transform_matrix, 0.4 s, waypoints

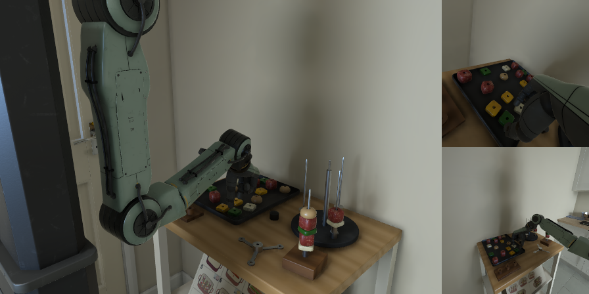R 497 123 61, -5 15 -99, 95 33 0, 28, tips 20 24 149, 19 89 150, 8 52 89, -13 48 79. Base. Camera -253 -614 584, 65 69 -32, 73 -69 -1
matrix: -0.323 0.945 -0.049 0.497 0.933 0.327 0.151 0.123 0.159 0.003 -0.987 0.061; gripper: 0.028; thumb: 0.020 0.024 0.149; index: 0.019 0.089 0.150; middle: 0.008 0.052 0.089; ring: -0.013 0.048 0.079
base: 0.000 0.000 0.000

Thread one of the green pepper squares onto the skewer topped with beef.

matrix: -0.296 0.954 -0.049 0.500 0.943 0.300 0.148 0.129 0.155 -0.002 -0.988 0.020; gripper: 0.027; index: 0.019 0.088 0.149; middle: 0.008 0.053 0.089
